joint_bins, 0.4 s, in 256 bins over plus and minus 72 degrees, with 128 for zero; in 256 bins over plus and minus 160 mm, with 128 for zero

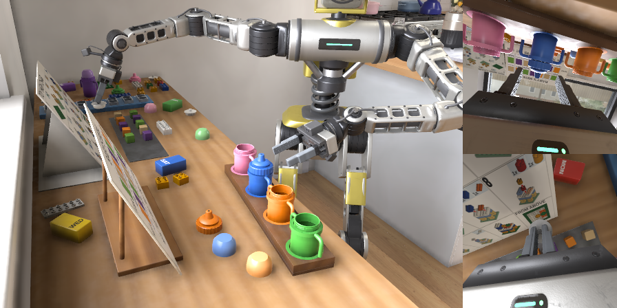R joints 82 130 -94 79 87 -59 23, 67 -779 134, 13 -39 -91, -94 -33 0, 10. L joints 64 22 -94 109 3 -30 -115, 414 -146 115, 43 -84 -32, 89 46 0, 67. Torso joints 388. Base. Camera 1357 -172 543, -90 -10 -42, -12 99 1

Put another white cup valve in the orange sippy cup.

124 120 137 143 128 124 126 0 128 128 128 128 128 128 128 155 128 128 128 128
